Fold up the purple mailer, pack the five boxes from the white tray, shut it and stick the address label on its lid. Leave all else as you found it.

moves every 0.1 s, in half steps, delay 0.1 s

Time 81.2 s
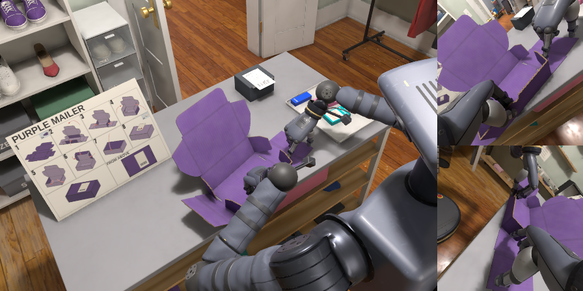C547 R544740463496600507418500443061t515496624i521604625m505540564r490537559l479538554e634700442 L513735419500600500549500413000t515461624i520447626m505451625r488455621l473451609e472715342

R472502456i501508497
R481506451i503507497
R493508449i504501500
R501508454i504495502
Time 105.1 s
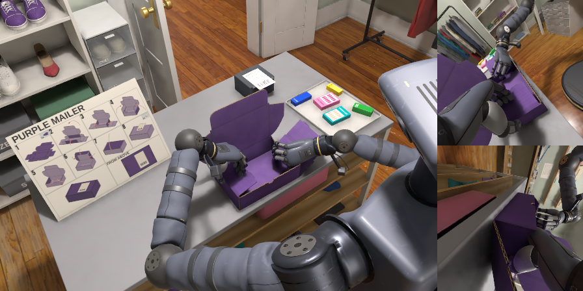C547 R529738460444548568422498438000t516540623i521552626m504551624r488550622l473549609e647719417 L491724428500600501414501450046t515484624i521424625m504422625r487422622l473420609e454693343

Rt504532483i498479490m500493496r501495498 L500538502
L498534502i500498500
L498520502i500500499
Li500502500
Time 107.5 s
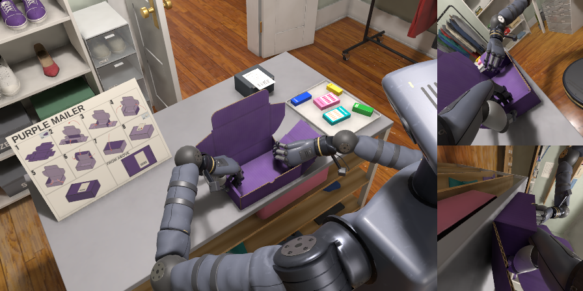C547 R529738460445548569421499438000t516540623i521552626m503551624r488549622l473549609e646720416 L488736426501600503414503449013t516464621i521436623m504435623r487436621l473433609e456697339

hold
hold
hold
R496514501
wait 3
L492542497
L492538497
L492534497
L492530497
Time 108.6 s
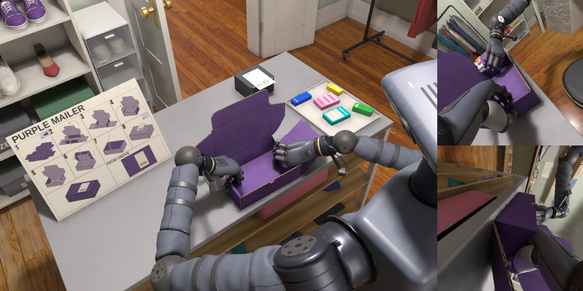C547 R529738460445548569421499438000t516540623i521552626m503551624r488549622l473549609e646720416 L488736426501600503414503449013t516464621i521436623m504435624r487436621l473433609e456697339

hold
L492532497
L492538497
L492546497
hold
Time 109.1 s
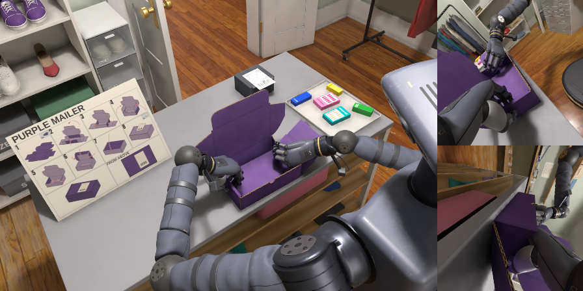C547 R529738460445548569421499438000t516540623i521552626m503551624r488549622l473549609e647720416 L488736426501600502414502449013t516463621i521436624m504435624r487436621l473433609e456697339

L492546497
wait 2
L494532499
L498520500
L498510500
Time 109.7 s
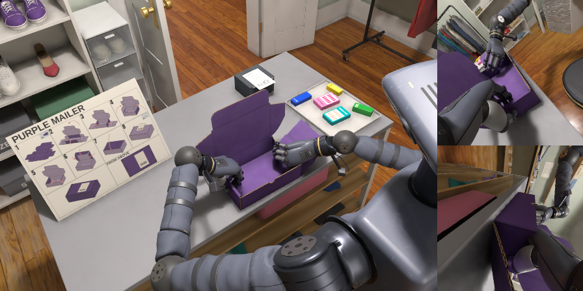C547 R529738460445548569421498438000t516540623i521552626m503551624r488549622l473549609e646720416 L488736426501600502414502449013t516463621i521436624m504435624r487436621l473433609e456697339

L500500500
L500500502t503474489i499517495m500508498l500503500
hold
L499502504500500502500t503473488i499517495m500509498l500503500
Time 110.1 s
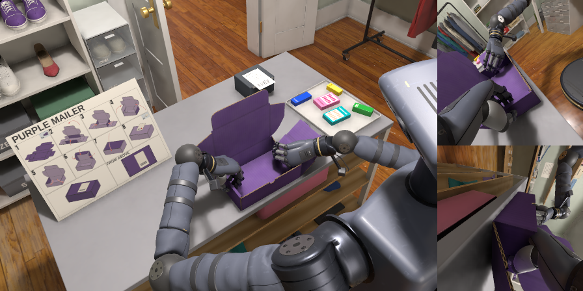C547 R529738460445548568422498438000t516540623i521552626m503551624r488549622l473549609e647720416 L488735426501600500414501449013t516464622i521436624m504435624r487436621l472434609e456697339

hold
Lt503472486m501508497l500501500
hold
L497504504
hold
L498504502500500498500
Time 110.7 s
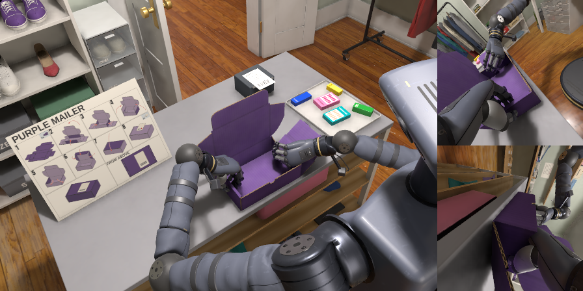C547 R529738460445548568422498438000t516540623i521552626m503551624r488549622l473549609e647720416 L488735426500600500414500449013t517464622i521436625m504436625r487437621l472437609e456697339

L498500502506498489500e496500485
L496498499511496479500
Rt503532483i498478489m501492495 L494498499516498476500
L494500499515500478500
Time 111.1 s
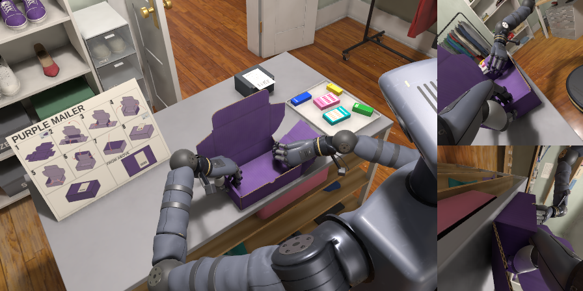C547 R529738460445548568422498438000t516540623i521552626m503551624r488549622l473549609e647719416 L488735425511599506415512449011t516463622i521436625m504436625r487436621l472437609e455697336

L496500501508500487500
L500500502503498494500t502474488i499518493m500509496
L499500504l500503499
hold
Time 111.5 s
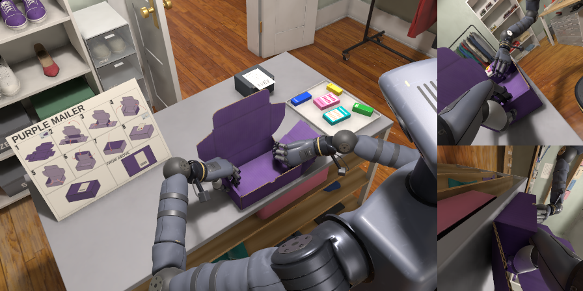C547 R529738460444548568422498438000t516540623i521552626m503550624r488549622l473549609e647719417 L487734425519597512417522449011t516462621i522436625m504436625r487436621l472437609e456700332

L499502504500500500500
hold
hold
L502504502495500507500t502480491i499514495m500507497r501503499l501501500
L506506503490500515500t500493498i500505499m500502499r500501500l500501500
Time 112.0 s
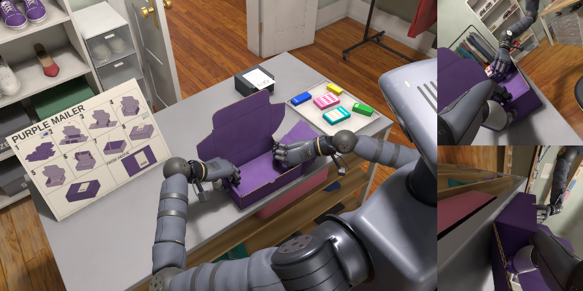C547 R529738460445548568422498438000t516540623i521552626m503550624r488549622l473549609e647719417 L487734425518598511416521450011t516462622i522436625m504436625r487436621l472438609e456700333

L507506505487498518500t500499500i500501500m500501500
L509508507487498518500
L511510508490500517500t500497499i500501500
L509514507492500513500
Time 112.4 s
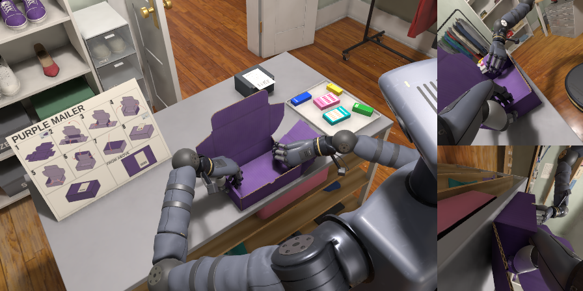C547 R529738460445548568422498438000t516540623i521552626m503551624r488549622l473549609e647719417 L488735426504600503415505448015t516466623i522436625m504436625r487437621l472438609e455697337

L507520507t499502501i499500500m500499500r500502500l500498500
L505524505t500497499i499502499m500500501r500504500l501500500
L504524503t500491498i499504499m500501500
L500522502t501486496r501501500l500501500
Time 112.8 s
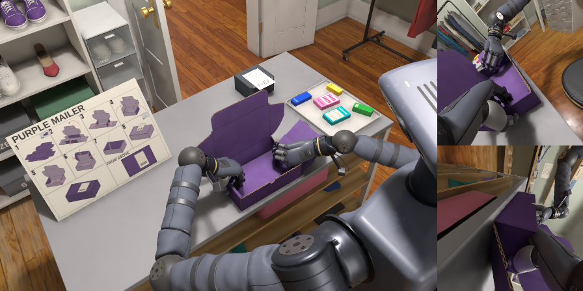C547 R529738460445548568422498438000t516540623i521552626m503551624r488549622l473549609e647719417 L489738426500600501415501448019t515471624i521437625m504436625r487438622l473438609e456697339

R498514502 L500522500t501485496m500502499
L500524500t501487496
Lt501487497
L500522500m500501500
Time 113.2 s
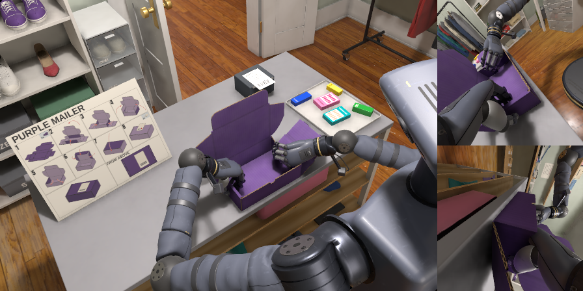C547 R529738460445548568422498438000t516540623i521552626m503551624r488549622l473549609e647719417 L489739426500600502415501448019t515470624i521436625m504436625r488438622l473438609e456698339

Lt502485496i500505499
hold
Li500504499
Lt502486496
L500518500t502481494i500506498m500502499
L496510497499500496500t503471488i500512496m500506498r500503499
L493504495503500490500t505463483i499516494m500508497r500504498
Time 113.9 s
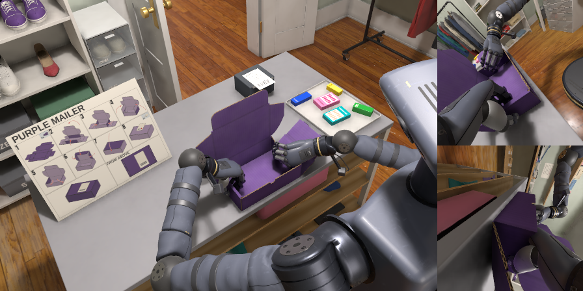C547 R529738460445548568422498438000t515540623i521552626m503551624r488549622l473549609e647719417 L489739426501600502415501448019t516470624i521436625m504436625r488437622l473438609e456698339

L493502495506498489500i499517494r500505498
L491500495506498489500t505466484m501509497
L492500497503500490500
Lt504470486i499518494m501509497r500506498l500502500
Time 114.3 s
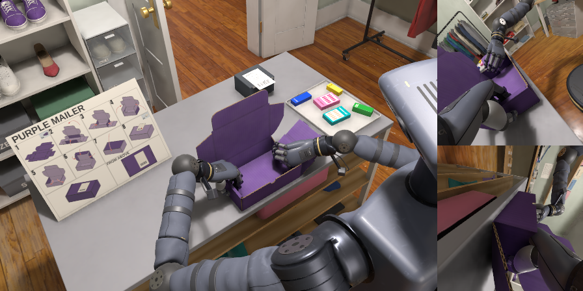C547 R529738460445548568422498437000t515540623i521552626m503551624r488549622l473549609e647719417 L488739425509599506415511448012t516463623i521437625m504436625r487437622l472438609e456699335

L498500502500498498500t504472487
hold
Lt504472486i500516494m500508497l501503499
L501502504500500500500
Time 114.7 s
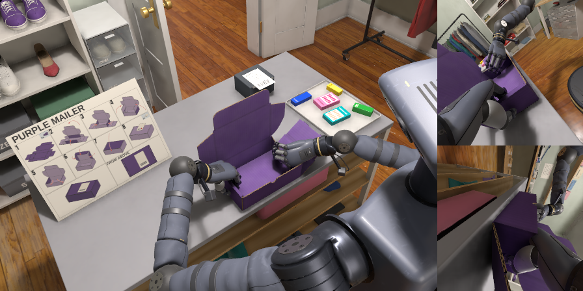C547 R529738460444548568422498437000t515540623i521552626m503551624r488549622l473549609e647719417 L487739425510599507416512448004t516459622i520441624m505440624r487440621l472439609e456699334

hold
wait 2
L503508505492498511500
L505514505485498522500
Rm502491495r500496498 L507514505482498526500
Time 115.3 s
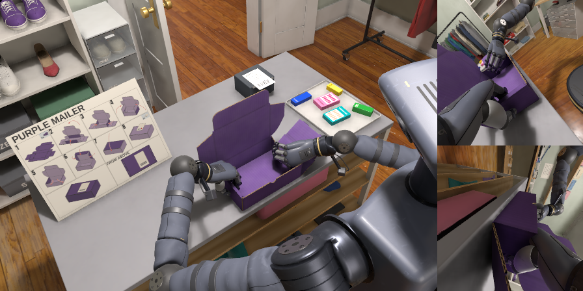C547 R529738460445548568422498438000t515540623i521552626m503551624r488549622l473549609e647719417 L487739425507600504415508447004t517460622i522441624m505441624r487440620l473440609e456699335

L505516505484498524500
L504514503493500509500
Rm501492496 L500514502503500496500t504473486i498514495l499499501
L500514500503500492500
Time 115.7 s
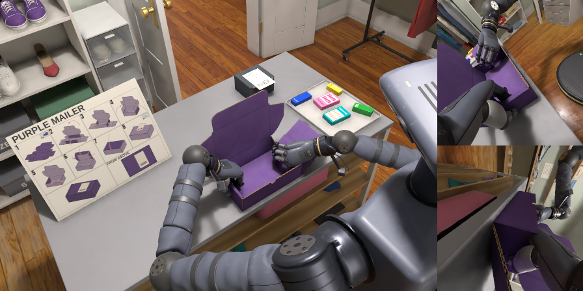C547 R529738460445548568422498438000t515540623i521552626m504551624r487549622l473549609e647719416 L488740425492600496416491447004t517460622i522442624m505441623r487441620l473442608e456697340

hold
Ll500501500
hold
Rt502524489i499483493m500495497r501497499
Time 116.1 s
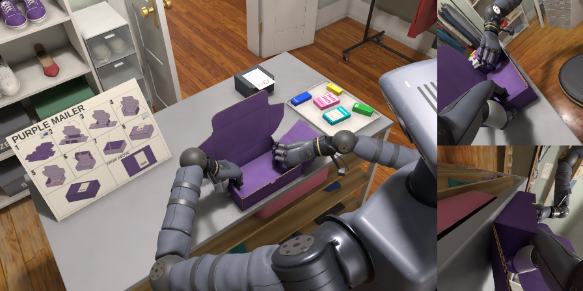C547 R529738460445548568422499438000t515540623i521552626m504551624r487549622l473549609e647719416 L488740425496600498415495447004t516460622i521442624m505441623r487441620l472441609e456697339

Rt501509497i500494498m500498499r500499500
Rt500499500i501501500m500501500r500501500l500501500
Rt500498500i501502500m500502500r500502500l500503500
Rt500497500i500504500m500503500r500504500l500504500
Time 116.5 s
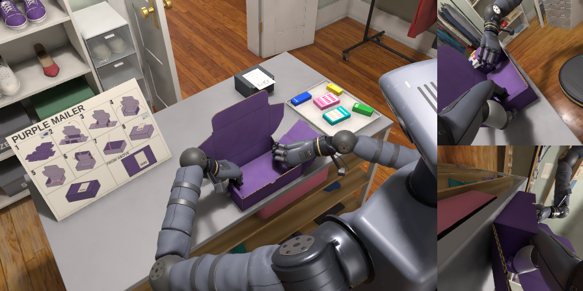C547 R529738460445548568422499438000t516538624i520554626m504552625r487550622l473549609e647719416 L488740425496600498415495447004t516460622i521442624m505441623r487441620l473441609e456697339

Rt500496500i500504500m500504500r500504500l500505500
Rt500487500i501513499m500513500r500515500l499515500
Rt500477500i501520499m500518500r500525500l499523500
Ri500519499r501521500l500521500
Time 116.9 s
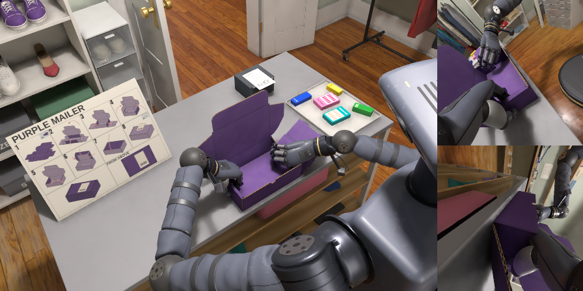C547 R529738460444548568422498437018t515529624i521562626m504561625r487561622l472560610e647719417 L488740425496600498415495447004t516460622i521442624m505441623r487441620l473441609e456697339

Rt500489501i500512500m500513501r501512499l500512500
Rt500498500i500504500r501504499l501507499
Rt500502500
Rt500502500r500501500
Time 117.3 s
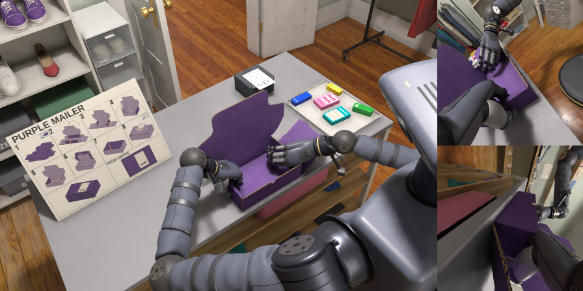C547 R529738460444548568422498437048t515514624i521578625m504577626r488578622l472578609e647719417 L488740425496600498415495447004t516460622i521442624m505441623r487441620l473441609e456697339

Rl500501500
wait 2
R502506502
R505474497
R511436492504500503500e511500495
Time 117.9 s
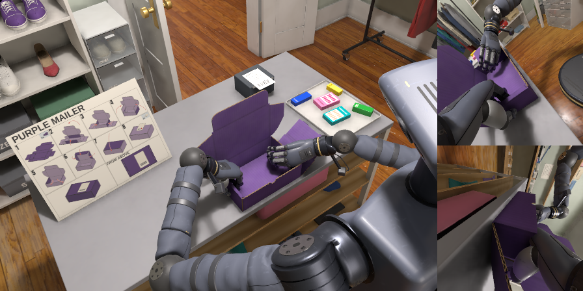C547 R529738460444548568422499437047t515516624i521577625m504577626r488578622l472580609e647719417 L488740425496600498415495447004t516460622i521442624m505441623r487441620l473441609e456697339

R525414491498500502500 Lt503472486m500505499r501503499l500502500
R541418498488500496500
R557436514471498490500 L500514502
R573452526456496482500e542436548
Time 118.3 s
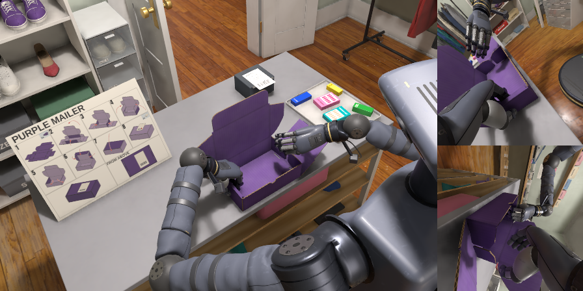C547 R536720458445553565422496437047t515516624i521578625m504577626r488578622l472580609e651716419 L488740425496600498415495447004t516460622i521442624m504441624r488441620l472442609e456697339

R580462536448496479500
R581470540447496478500
R580484548447496478500
R579498554447496478500
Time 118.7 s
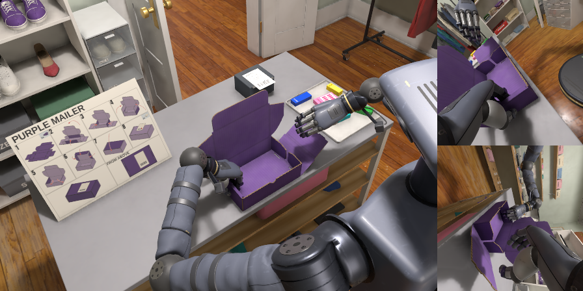C547 R554714464454580538423485438047t515516624i521578625m504577626r488578622l472580609e660702429 L488740425496600498415495447004t516460622i521442624m504441624r488441620l472442609e456697339

R576508559447496478500
R570518560448496479500
R549544553448496479500
R524562544450496479500
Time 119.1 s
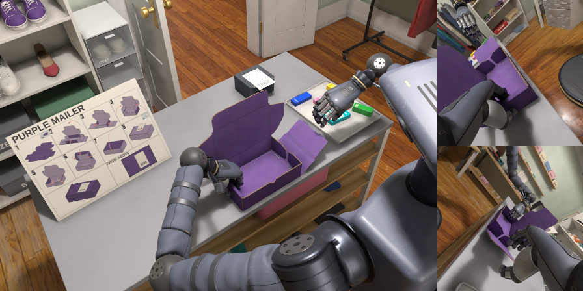C547 R571717474467594502421473444047t515516624i521577625m504577626r488578622l472580609e658695435 L488740425496600498415495447004t516460622i521442624m504441624r488441620l472442609e456697339

R507544525469498488500
R501518508489500494500
R500504502
hold
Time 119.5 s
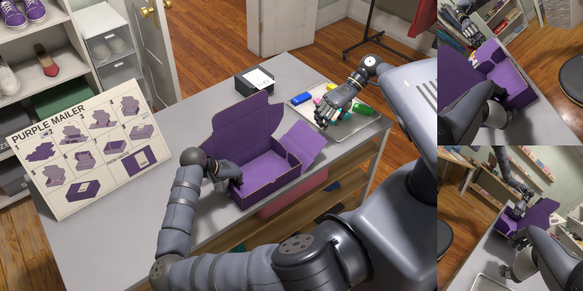C547 R573724477474595483420469449047t515516624i521577625m504577626r488578622l472580609e649696439 L488740425496600498415495447004t516460622i521442624m504441624r488441620l472442609e456697339

R498506502t500498500i500502500m500502500r500502500l500502500
R492526499
R484542496
R471524488
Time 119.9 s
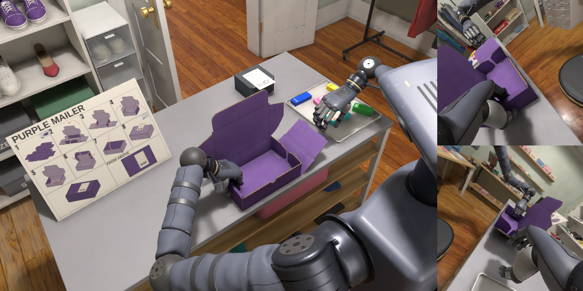C547 R572728477474595483420469449050t515514624i521579625m504579626r488580622l472582609e649696439 L488740425496600498415495447004t516460622i521442624m504441624r488441620l472442609e456697339

R459492478
R450480471
R444482466m500508501 Li500513495r500502500
R437484461m499511502
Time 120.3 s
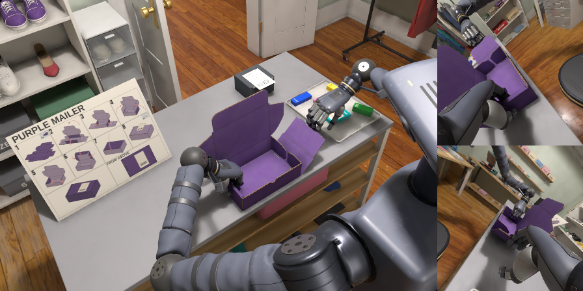C547 R565724473472595484420468449045t515514624i521577625m504571623r488580622l472582609e647698439 L488740425495600498415495447004t516461622i521442624m504442624r488442620l472442609e456697339

R433486458501498494500i501503500m499513502 L498514500
R433482462503498490500m499510501 Li499512496r500503499l501500499
R442470466508500489500i500500501m500505501
R446478464508500489500i500499500 L500514500
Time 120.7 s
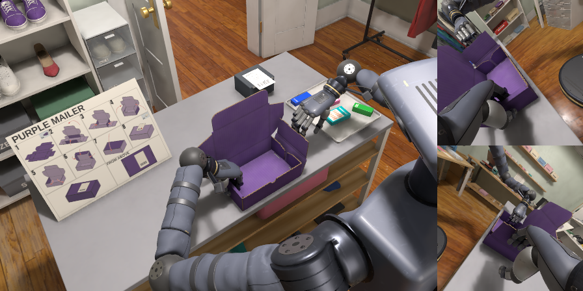C547 R551720464476596484419472448053t515514624i521580625m504584625r488580622l472582609e641699440 L488740425496600498415496447004t516460622i522442624m504441624r488441621l473442609e456697339

R445490464508500489500m500500501 L500514500
R444502466508500489500m500499500
R448510470505500493500m500499499e467498507
R459518476m500500499
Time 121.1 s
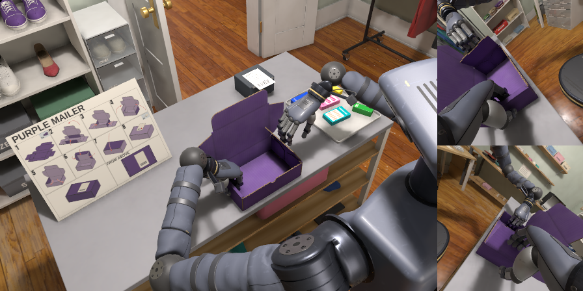C547 R540718457485598490417482447052t515514624i521579625m504582626r488580622l472582609e633699443 L488740425496600498415496447004t516460622i522442625m504441624r488441621l473442608e456697339

R470526484m500501500
R476536486495500505500
R479542489492500513500i500502500
R489548494489500519500i500503501m500501501
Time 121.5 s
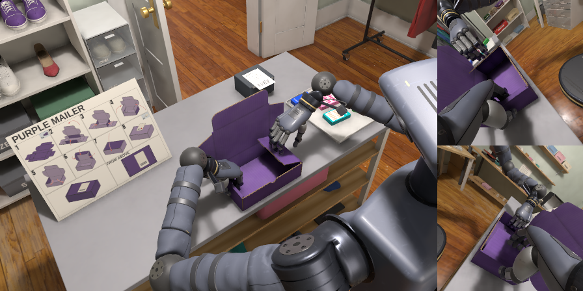C547 R534724453482598488418479447050t515514624i521578625m504580625r488580622l472582609e629701442 L488740425496600498415495447004t516460622i522442625m504441624r488442621l473442608e456697339

R496550499485500520500
R503552505485500522500i499500500
R507546507487500522500
R505530505492500513500i500499500
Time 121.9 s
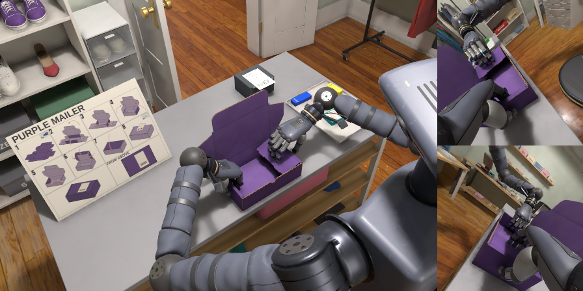C547 R533734452467592479423460450052t515513624i521580626m504581626r488580622l472582609e630708436 L488740425496600498415495447004t516460622i522442625m504441624r488442621l473442608e456697339

R501512504
Rm501499500
hold
R499504504501500496500t500504500r500496500l500495500
R502508502510500483500t500505500i500500499m500499499r500495500l500494500
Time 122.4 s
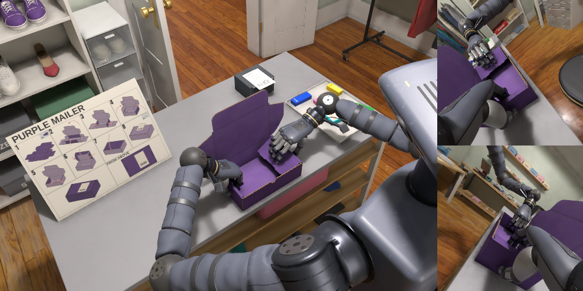C547 R533736452463590477424456451052t515514624i521580626m505581626r488580622l472582609e630711433 L488740425496600498415496447004t516460622i522442625m504441624r488442621l473442608e456697339

R502512502521500469500t499500500r500495500l500494500 Lt503473486l499500500
R503512505518500470500t500506499i500496499m499497499r500499500l500499500
R503508505513500480500i500496500r500499500
R503506505510500483500t500506499i500496500r500499500l500501500
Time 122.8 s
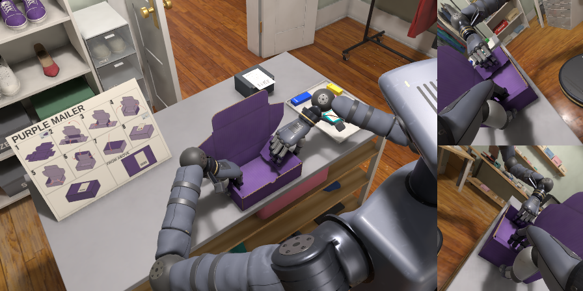C547 R534737453480597487418477447046t515518624i521579625m504579625r488577622l472576609e630707437 L488740425496600498415496447004t516460622i522442625m504441624r488441621l472442609e456697339

R503506505508500485500t500504500i500496500m500497500l500499500
R503506505508500487500t500503500i500496500m500497500l500498500
R501506504508500487500t500503500i500495500m500497500l500497500
R503504505505500491500m500497500r500499500
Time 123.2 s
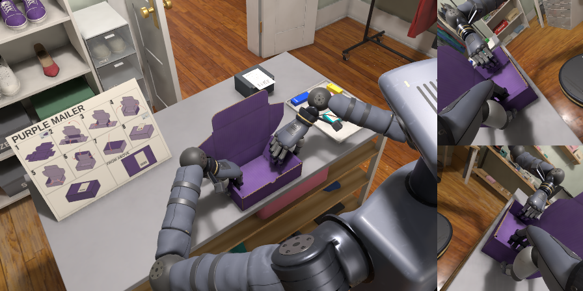C547 R535738453491599494417489446038t515524623i521577625m504577625r488576622l472575609e628705439 L488740425496600498415496447004t516460622i522442625m504441624r488442621l472442609e456697339

R503504505503498492500t500502500i500496500m500497500l500498500
R505504507t500502500i500496500m500497500r500499500l500498500
R505502507t500502500i500496500m500497500l500498500
R507502507499502504500t500502500i500496500m500497500r500499500l500498500
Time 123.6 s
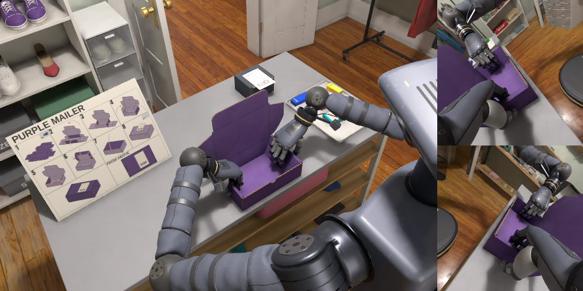C547 R536739454495600496417494445034t516526623i521575625m504575625r488575622l472573609e627703440 L488740425496600498415496447004t516460622i522442625m504441624r488441621l472442609e456697339

R507502507497502506500t500503500i500495500m500496500r500499500l500498500
R505500507497500504500t500504499i500494499m500495499r500499500
Rt500505499i500493499m500495499r500499500l500498500
Rt500506499i500492499m500494499r500498500l500498500
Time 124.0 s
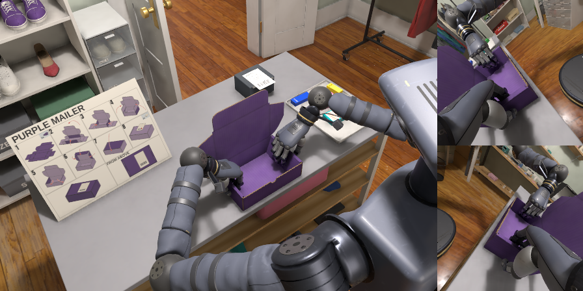C547 R537739454493600495417492446029t516529623i521573626m504574625r488574622l472570609e629704440 L488740425496600498415496447004t516460622i522442625m504441624r488441621l472442609e456697339

Rt500505499i500492499
Rt500506499i500491499m501494499r500498500l500498500
Rt500506499i500491498m501494499r500498500l501497500 Lt503474487r500504498l501501500
Rt501506499i500490498m500494499
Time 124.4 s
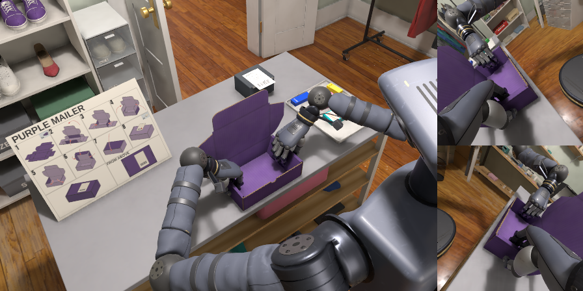C547 R537739454493600495417492446020t516535622i521570626m504571625r488572622l472568609e629704440 L488740425496600498415496447004t516460622i522442625m504441624r488441621l472442609e456697339

Rt501507498i499489498m500493499r500498500l500497500
R503500505498500502500t501509497i499488497m500492498r500498499
R503500505495500509500t501510496i499488497m500492498r500497499l500499500
R505498505490500515500t501512496i500487497m500491498l501499500
R505496505487500518500t501513495r500499500
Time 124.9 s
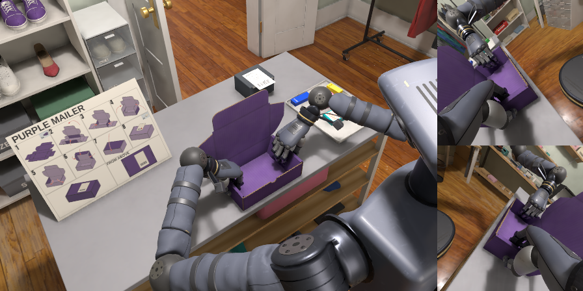C547 R537739454490599494417488446018t516536622i521569626m504569626r488569621l472566609e629705439 L488740425496600498415496447004t516460622i522442625m504441624r487442620l473442609e456697339

R505496505489500519500t501514495i500486496m501491497r500499500
R503498505492502511500t501516494i499486496
R501498504t501517494i499485496m501491496r500498500
hold
